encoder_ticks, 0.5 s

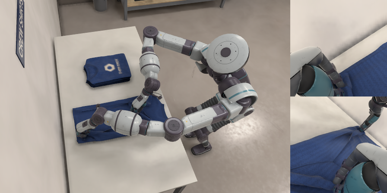R joints 127 44 -96 123 -127 70 -110, 684 -39 37, 0 -1 -100, 95 30 -1, 0, tips 21 53 151, 29 70 154, 6 68 152. L joints 123 12 -90 44 66 -57 39, 1079 39 41, 0 -1 -100, -100 1 0, 0, tips 22 -50 151, 30 -69 155, 5 -68 153. Torso joints 290. Base. Camera 980 808 1509, -21 -53 -82, -96 29 6
3491,2549,951,3453,607,2842,794,0,21,53,151,29,70,154,6,68,152,3452,2179,1024,2553,2804,1395,2496,0,22,-50,151,30,-69,155,5,-68,153,290,0,0,2048

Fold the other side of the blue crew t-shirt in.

3478,2536,946,3453,586,2845,810,0,24,63,147,29,60,150,6,66,151,3452,2179,1024,2551,2804,1396,2495,0,23,-66,145,29,-55,149,6,-64,151,290,0,0,2048
